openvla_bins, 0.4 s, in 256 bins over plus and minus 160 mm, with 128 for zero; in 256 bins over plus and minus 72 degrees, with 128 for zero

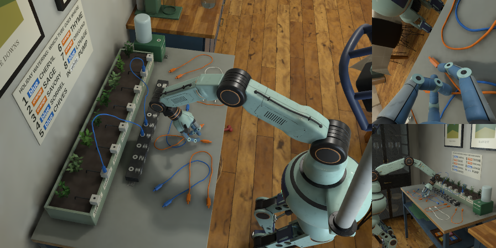R 59 49 1523, 65 57 51, -75 32 58, 24, tips 0 26 110, 15 9 147, -15 9 146. Base. Camera 2072, 1 -64 -77

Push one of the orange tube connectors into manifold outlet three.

132 131 130 128 128 128 44 128 128 128 128 128 128 128 128 128 128 128 128
